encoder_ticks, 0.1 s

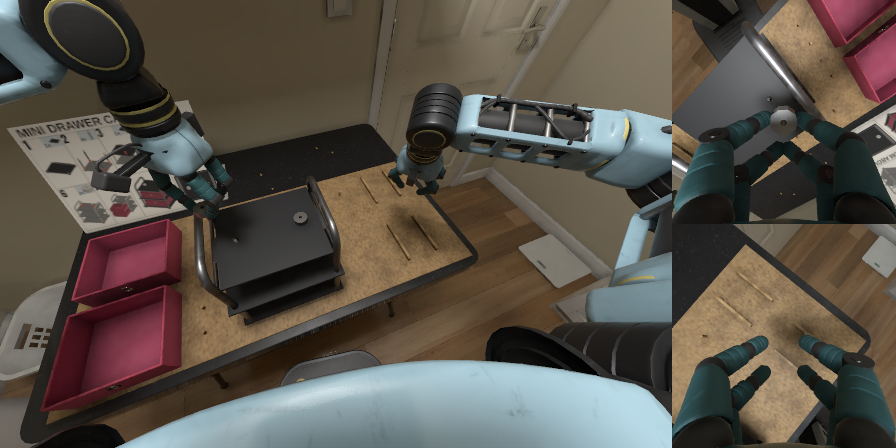R joints 102 61 -98 123 71 -94 -169, 471 -270 207, 32 -27 -91, -64 -77 0, 30, tips 18 -23 131, 19 23 131, -19 23 131, -19 -23 131. L joints 121 45 -99 111 115 -95 -55, 404 144 304, 0 1 -100, 51 86 1, 20, tips 18 18 131, 19 -19 131, -19 -6 130, -19 5 130. Torso joints 633. Base. Camera 124 -14 583, 56 -11 -82, -19 -98 0
3205,2743,936,3443,2859,981,120,30,18,-23,131,19,23,131,-19,23,131,-19,-23,131,3430,2557,922,3317,3360,970,1427,20,18,18,131,19,-19,131,-19,-6,130,-19,5,130,633,0,0,2048

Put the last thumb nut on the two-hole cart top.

3204,2744,936,3444,2858,982,120,30,18,-23,131,19,23,131,-19,23,131,-19,-23,131,3412,2500,927,3311,3360,1001,1365,6,18,6,127,20,2,122,-19,10,122,-19,-10,122,634,0,0,2048
